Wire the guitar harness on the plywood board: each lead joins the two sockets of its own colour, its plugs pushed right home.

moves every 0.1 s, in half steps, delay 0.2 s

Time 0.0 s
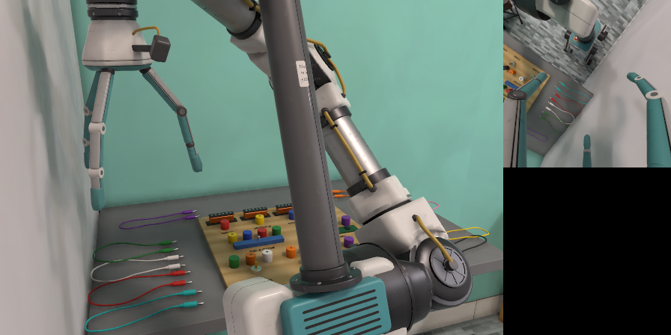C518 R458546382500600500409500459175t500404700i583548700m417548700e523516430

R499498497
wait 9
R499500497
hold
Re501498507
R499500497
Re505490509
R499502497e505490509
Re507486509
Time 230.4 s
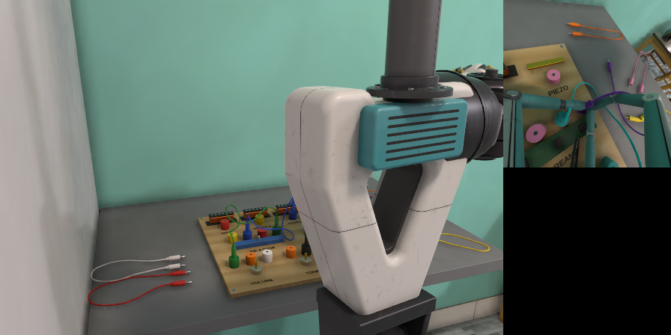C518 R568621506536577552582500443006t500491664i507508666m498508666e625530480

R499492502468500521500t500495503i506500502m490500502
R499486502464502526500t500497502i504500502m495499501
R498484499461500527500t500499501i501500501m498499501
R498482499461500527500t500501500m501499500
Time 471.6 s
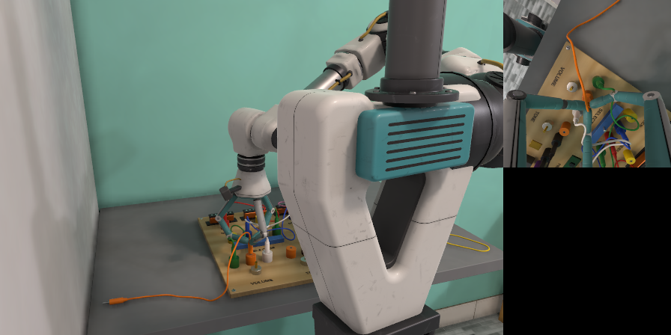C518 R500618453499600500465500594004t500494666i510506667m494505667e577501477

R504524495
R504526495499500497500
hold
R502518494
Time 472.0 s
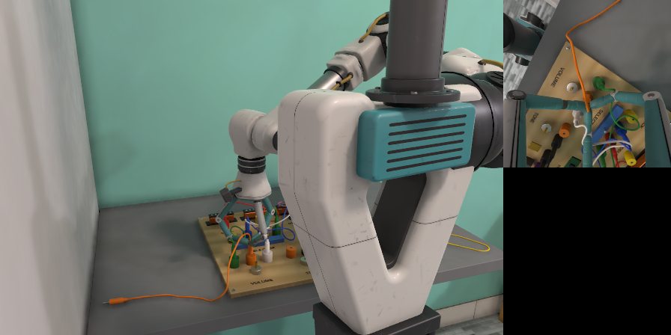C518 R500619453499600500465499594005t500494665i510507666m494505666e577502477

hold
hold
R502510494t500520487i472484482m524484482
R502502494t500516490i477486486m520487486
R502498494t500512494i482489491m515490491
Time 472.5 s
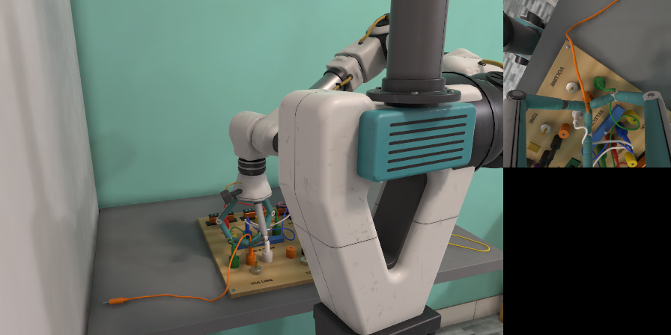C518 R500620453499600500465499594005t500495665i510507666m493506666e577502477

R502494494t500509496i486491494m511492494
R503492493t500507497i488493495m509493495
R503490493t500505497i490494495m507494495
R502488494t500504498i492495496m505496496
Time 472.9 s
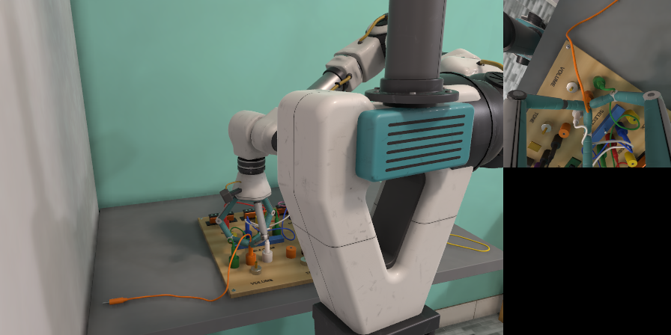C518 R500619453500600500465500594004t500494666i510506668m494505668e577502477

R501482496t500503499i493496497m504496497
R499470497t500502499i494496497m503498498e507480494
R494458500t500501500i496497498m501499499e507474492
R488452502500496500500e506472491
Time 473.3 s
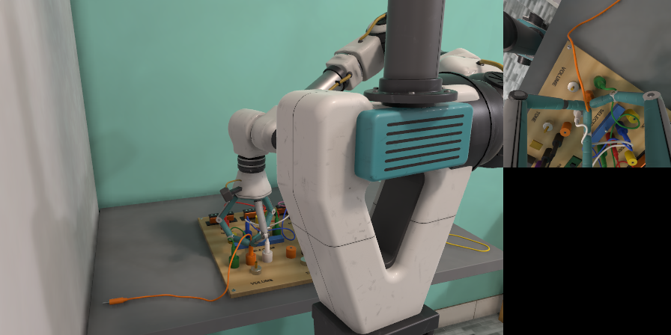C518 R500618453500600500465500594002t500495667i509506668m494504667e577501477

R483450506500494500500t500500501i499499499m499500501e499476491
R477450510500494500500
R477454510500494500500t500501499m500499500
R477466508500494500500t500497500m499500500
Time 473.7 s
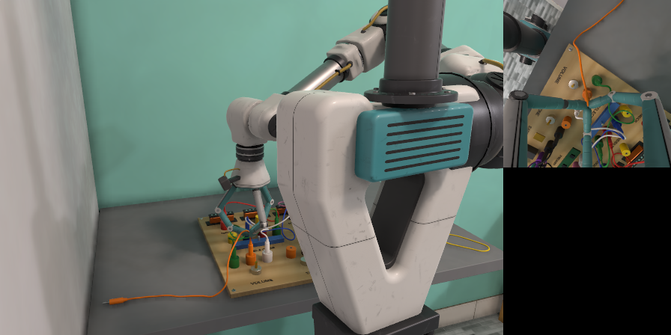C518 R499611453500600500463500593001t500494668i507505668m494504667e578497475

R482476508500494500500
R488486502t500498500
hold
hold
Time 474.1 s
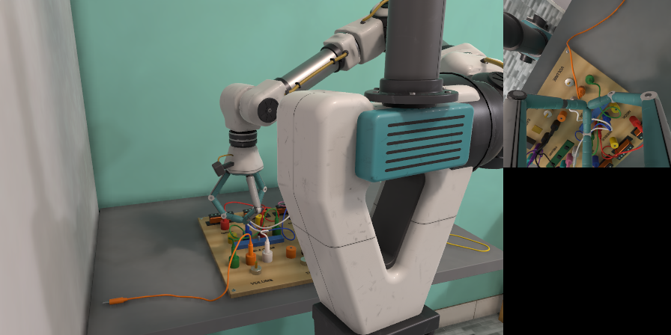C518 R495605455500600499460500592003t500492668i507504667m493504668e577494474

hold
R488498487500496500500t500504500i497498500m504498500
R473498472502492501500t500505500i496498500m505497500
R444500445502484501500t500502500i499500500m501499500
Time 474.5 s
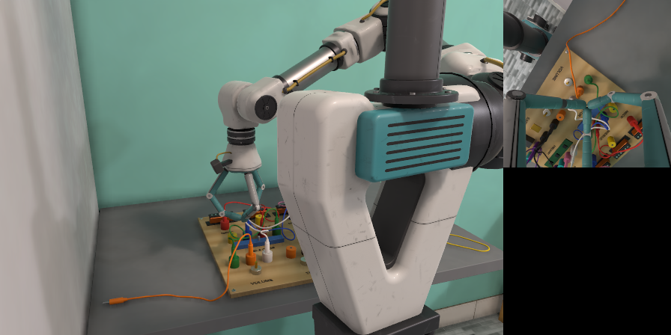C518 R495604456500600499459500591003t500492668i507504667m493504668e576494474

R419500422502478501500t500503498i496498498m504498497
R403500405500472500500t500504497e385506480
R397502398500470500500m505497497e376504470
R397508396500470500500
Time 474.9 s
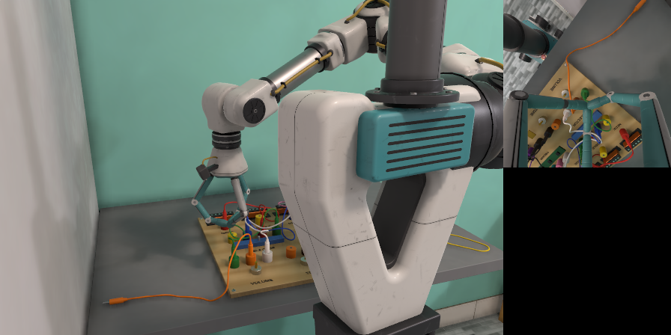C518 R485604447500600500451500587000t500495668i505503668m495503668e567494473

R399518397500470500500i496497498
R405540404500474500500
R417566413499478502500
R438592434499486502500e411566469
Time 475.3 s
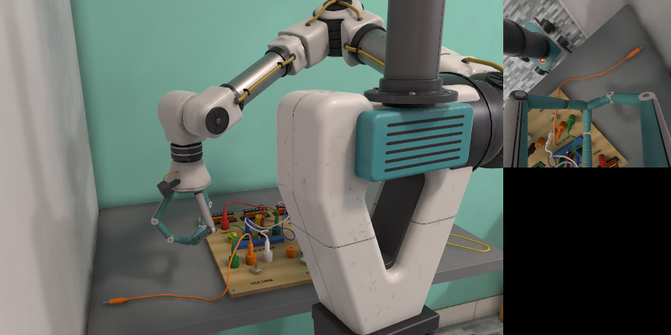C518 R470606432500600500438500578000t500495668i505503668m495503668e545496468

R462608455e434566478
R480602475
R491588485
R496564494
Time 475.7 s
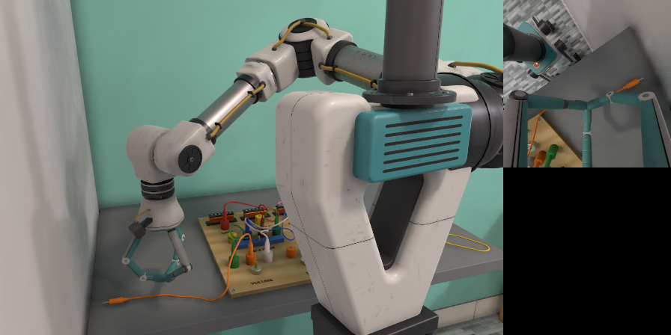C518 R458622420501600500430501572000t500495668i505503668m495503668e529506462

R499542497
hold
R501508498t500503498i496498498m504498498
hold
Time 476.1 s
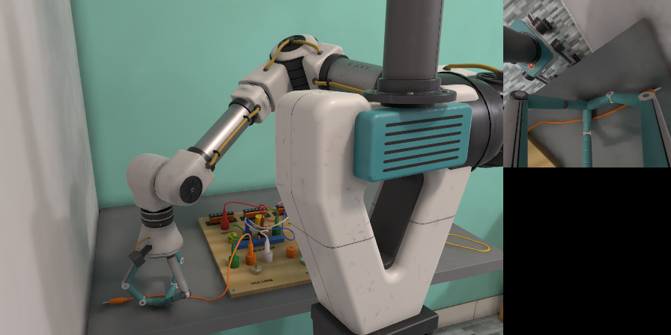C518 R457633419500600500430500572000t500495668i505503668m495503668e525514461

hold
Ri495497497m505497497
Rt500505498i494496497m506496497
R499498502
R498498510
R497500525500496500500
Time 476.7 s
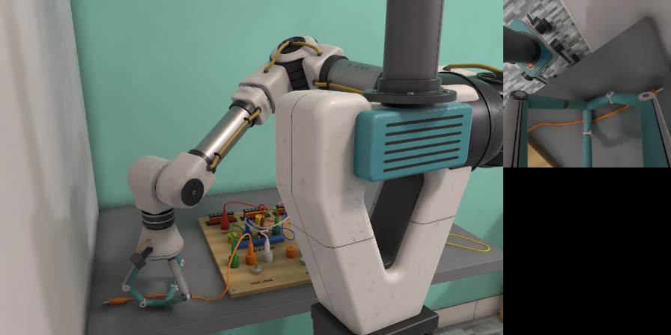C518 R457633419500600500430500572000t500495667i505503668m495503668e525515461

R498500542500494500500m506496496
R498500558500492500500
R498500564500490500500
R496500568500490500500e522502515
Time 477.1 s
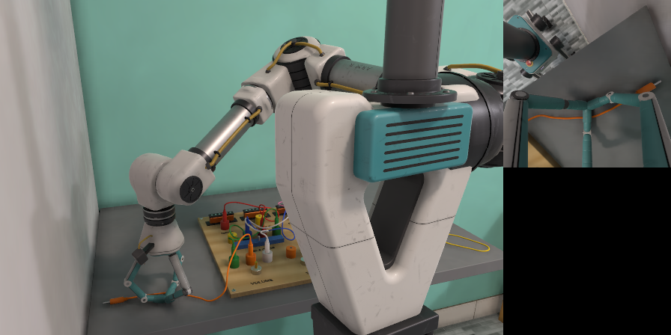C518 R457633424500600500429500570000t500495668i505503668m495503668e526515462

R497500566502490501500e517498511
R496500568503492499500
R497500566501492498500
R496500568500490500500
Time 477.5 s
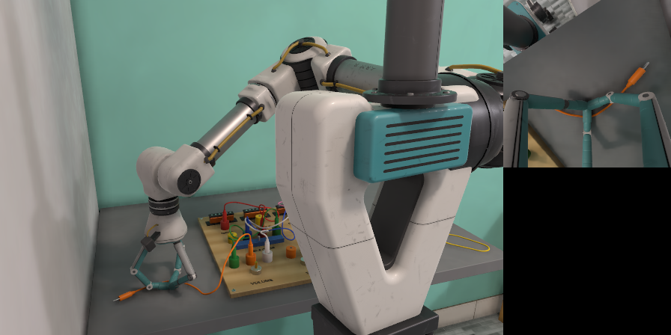C518 R456633435500600500425500566000t500495667i505503668m495503668e530515465

R497500566500490500500
R496500568500490500500
R497500566500492500500
R495500567502492501500
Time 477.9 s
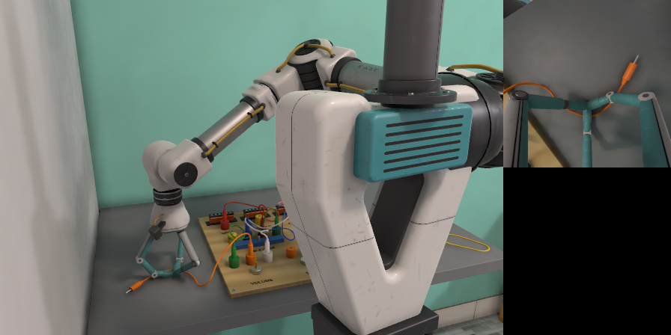C518 R456633447500600500421500562000t500495667i505503668m495503668e534516467

R496500568502492501500e512506507
R496500568502490501500
R497500566500490500500
R495500565500490500500
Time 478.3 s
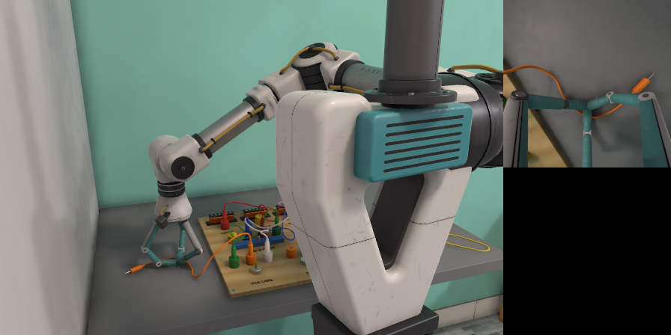C518 R456633458500600500418500558000t500495667i505503668m495503668e537518469

R497500566500492500500
R496500559500492500500
R497500546
R496500526
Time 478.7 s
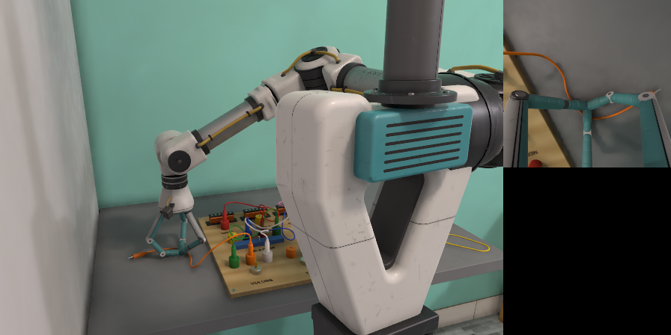C518 R455633468500600500416500554000t500495667i505503668m495503668e538520470

R497498512502498501500
hold
hold
hold
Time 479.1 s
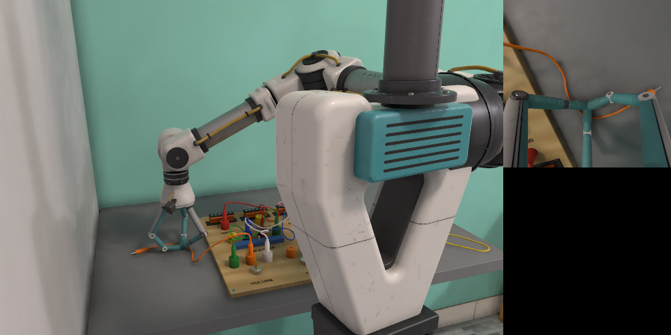C518 R455633475500600500414500551000t500495667i505503668m495503668e539522470

R499482497t500504498
R499460497t500500498i499499498m502499497e503474499
R497418497500496500500t500492499i506503499m494503499e507452499
R496386494501490498500t500487500i511506500m489506500e510434496
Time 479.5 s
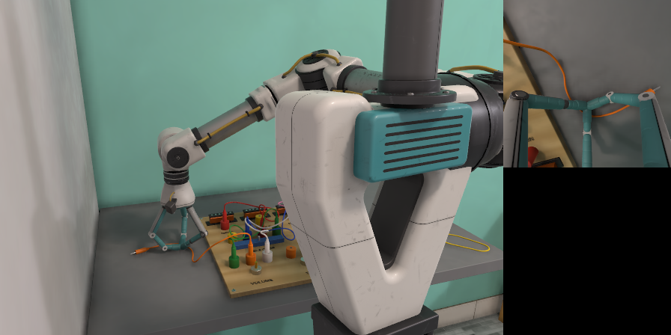C518 R455632475499600500414500551000t500495668i505503668m495503668e539521470

R490378494501472498500i510506501
R484394491501454498500
R478422491498436499500
R475444492500426500500e490492494
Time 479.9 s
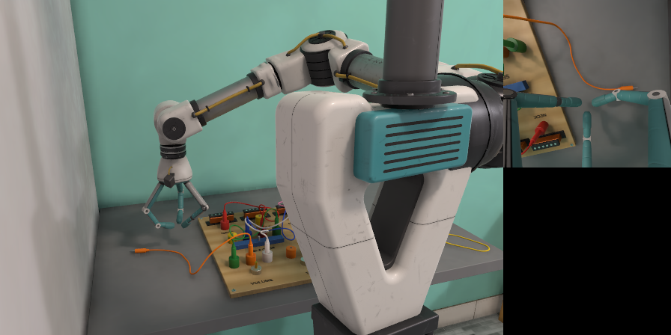C518 R454615475500600500410499543022t500482668i515508668m485508668e541511470

R474464490500422500500e484500491
R472474489500420500500
R472482489501418498500
R472484489501418498500
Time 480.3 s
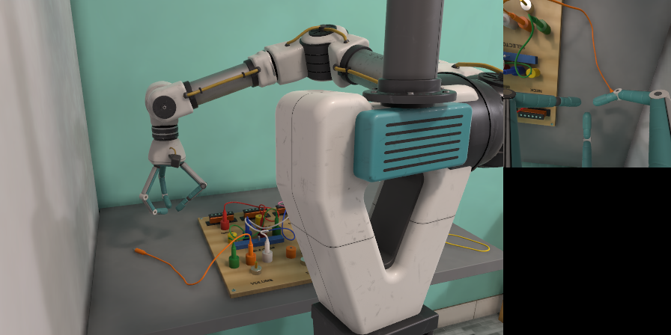C518 R450606474499600500400499502024t500482668i516509668m484509668e540508469

R473488491500418500500e478514491
R471488491500418500500
R472492489500418500500
R471494491500418500500
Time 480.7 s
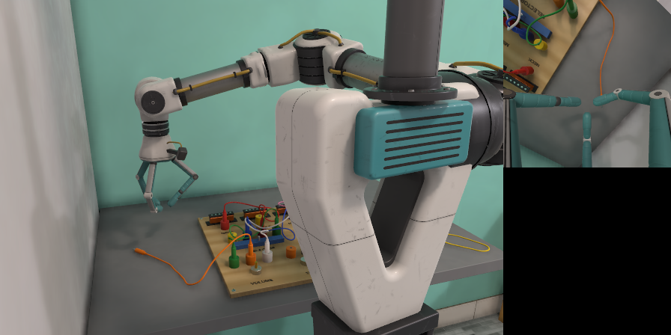C518 R446604473500600500408500461024t500482668i516509668m484509668e536511467

R472496489500418500500e475518488
R472498489500418500500e476514486
R472498489502418501500
R472498489502418501500
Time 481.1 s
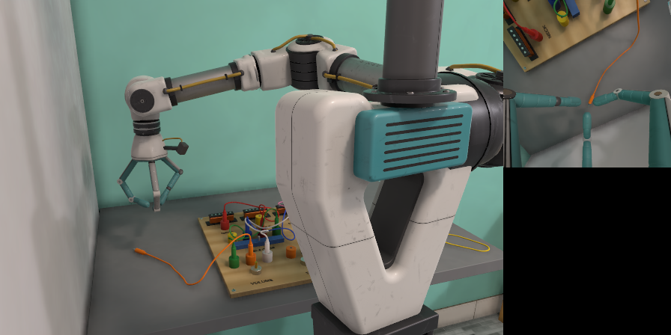C518 R441603471500600500441500419024t500482668i516509668m484509668e532513466

R473500491502418501500
R473502491500418500500
R472506489500418500500e471518482
R472510489500418500500
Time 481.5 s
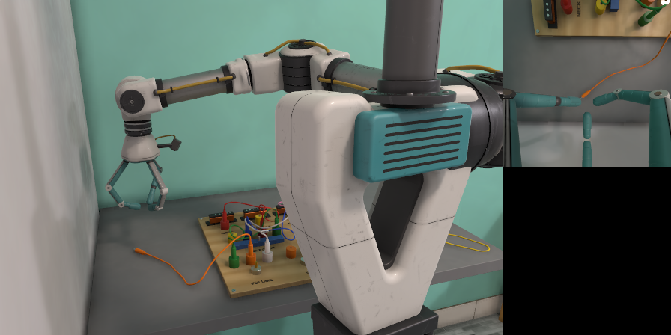C518 R436603470500600500485500401024t500482668i516509668m484509668e528516463

R471518491500420500500
R474532490500424500500
R480554492500438500500
R485572494502456501500e482544486
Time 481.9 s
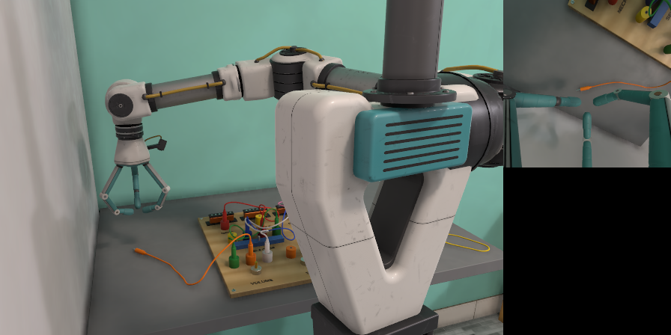C518 R432605469500600500532500405024t500482668i516509668m484509668e523519461

R493570497
R497556497
R499530497
hold
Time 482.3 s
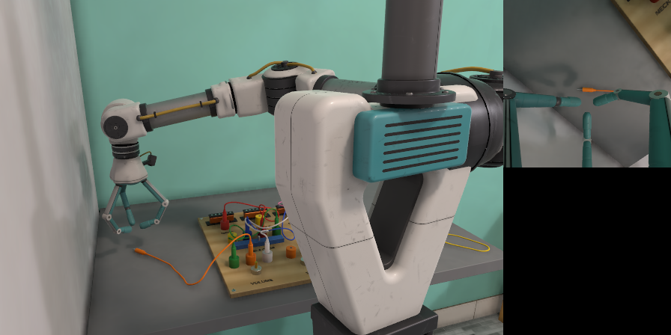C518 R429616468500600500554500416024t500482668i516509668m484509668e520526458

R501502498500500500500
hold
hold
hold
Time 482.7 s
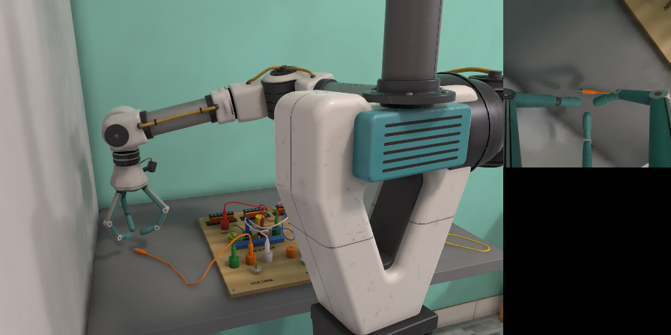C518 R429619468500600500555500416024t500482668i516509668m484509668e519528458

R499496497500508500500
R499492497500520500500
R498484499500540500500
R497478501500560500500
R499474504500572500500e495484496
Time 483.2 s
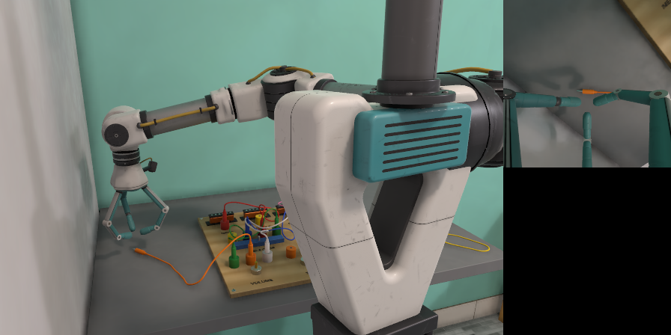C518 R429619468500600500553500415024t500482668i516509668m484509668e519529458

R499474504500578500500e493482495
R497474503502578501500e493482495
R497476501500578500500e491486494
R497480503500578500500
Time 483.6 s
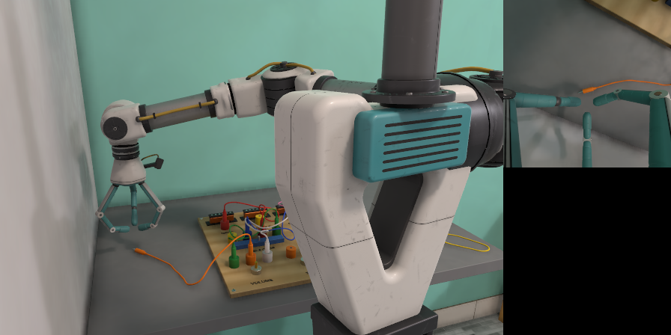C518 R429615469500600500516500401024t500482668i516509668m484509668e519526458

R497486503500578500500
R497506501500568500500
R498526499500554500500
R498540499500534500500
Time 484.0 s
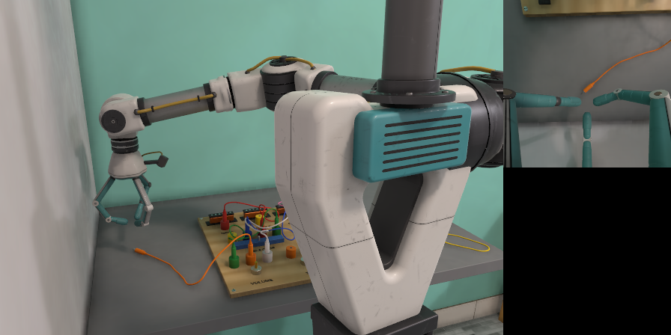C518 R428612470500600500470500405024t500482668i516509668m484509668e519524457

R499538497
R499526497
hold
R501502498
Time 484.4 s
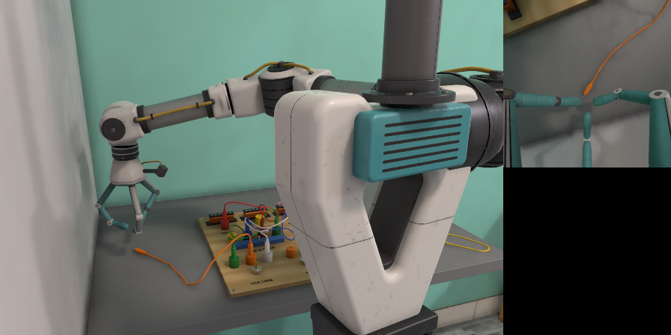C518 R428618470500600500448500415024t500482668i516509668m484509668e518527457

hold
hold
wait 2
R504510495e494502498
R509526493
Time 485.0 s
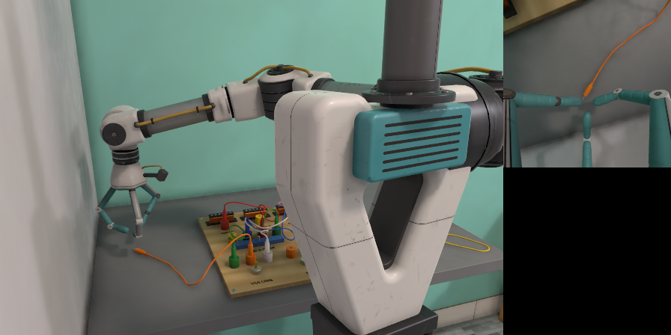C518 R428619470500600500447500415024t500482668i516509668m484509668e518528457

R513546490
R513558490
R510560491
R506550496
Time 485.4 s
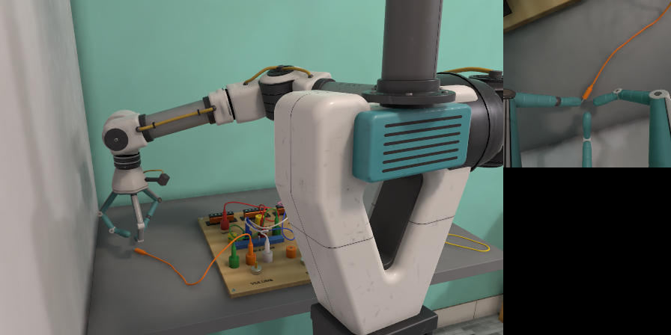C518 R429622470500600500447500415024t500482668i516509668m484509668e518529457

R501536496
R501522498
R500512496
hold
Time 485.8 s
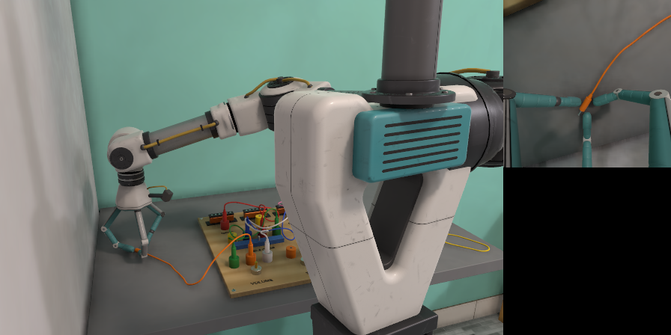C518 R430632469500600500447500415024t500482668i516509668m484509668e519534457

hold
Rt500502501i497498500m503498500
Rt500504501i495497500m505497500
R500502496t500504501
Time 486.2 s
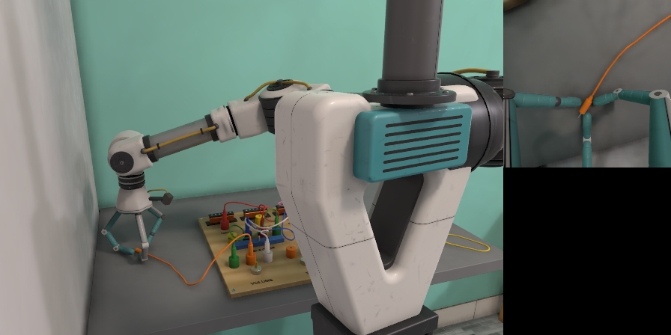C518 R430634469500600500447500415023t500482667i516509668m484509668e518535457

Rt500505501i495497500m505497500
Rt500499500i495497499m501500499
Ri495497499
Ri495497499
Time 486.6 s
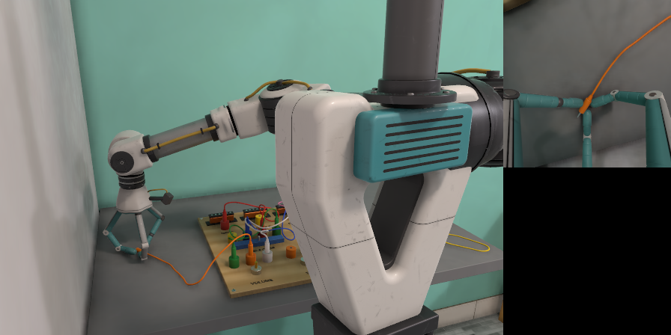C518 R430633469500600500447500415013t500486668i511507668m490506668e518535457

R501502496t500502499i498498498m503498498
Rt500509495i492494494m510494494
Rt500515492i486491490m516490490
Rt500516491i484490488m516490489
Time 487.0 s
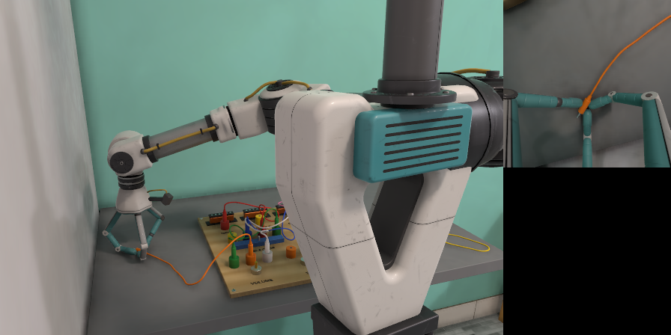C518 R430634469500600500447500415010t500485666i507505667m491506666e518535457

Rm513490491
Ri486489490
Rm513490491
hold
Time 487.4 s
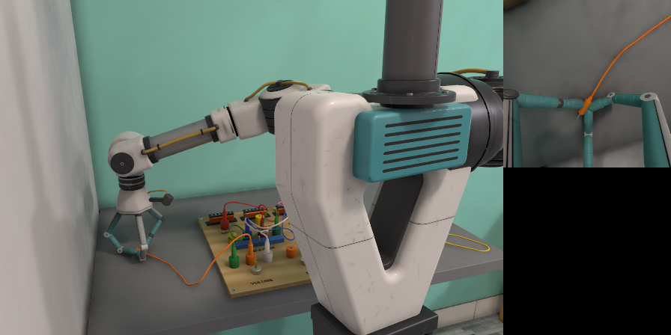C518 R430634469500600500447500415005t500488665i504505665m495505665e519535457

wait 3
R499488497
R499472497e496482499
R499444497e501464503
R501416498e506448507
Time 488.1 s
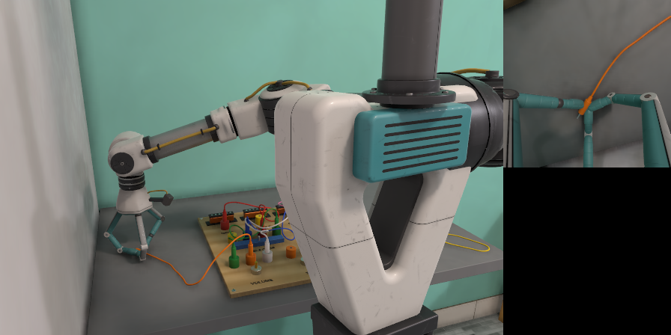C518 R430634469500600500447500415005t500488665i504505665m495505665e519535457

R503386499501502498500
R508368497499504497500
R531374493497516492500
R555394488490530487500e531440519
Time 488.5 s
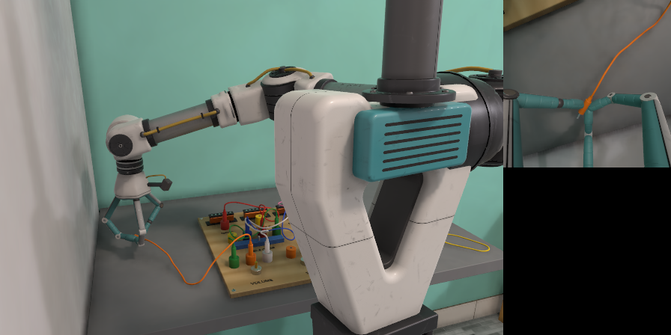C518 R430622469500600500447500415005t500488665i504505665m495505665e520527458

R578424488485544483500e543450526
R589446488481552482500e550464531
R596464487480554481500e561474535
R598472486480556481500
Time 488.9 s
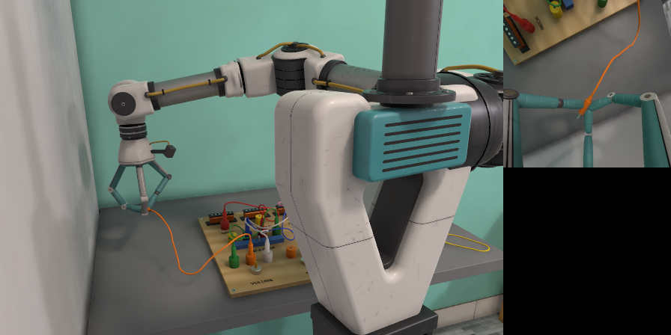C518 R438603467505600496436500424005t500488665i504505665m495505665e525516462

R599480484479556483500
R599484484476556484500
R599488484475556488500
R598490486472556489500e606500541
